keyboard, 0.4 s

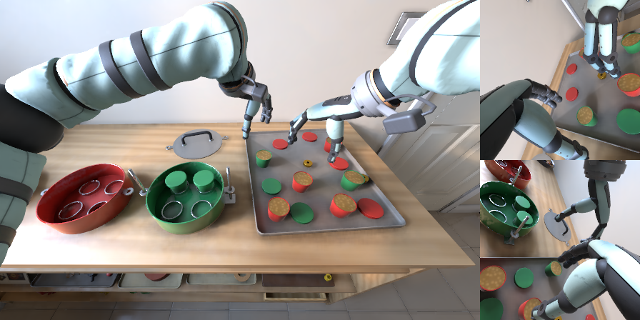R 138 213 258, 0 100 0, -70 0 71, 72, tips 13 -3 105, 18 81 106, 4 81 106. L 36 213 341, 0 100 0, -62 0 -79, 72, tips 13 3 105, 18 -81 105, 3 -81 105. Base. Head 4 29. Camera 415, -1 69 73, 100 2 0

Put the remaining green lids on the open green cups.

R> a1 L> a1 B -24 11 -6.7
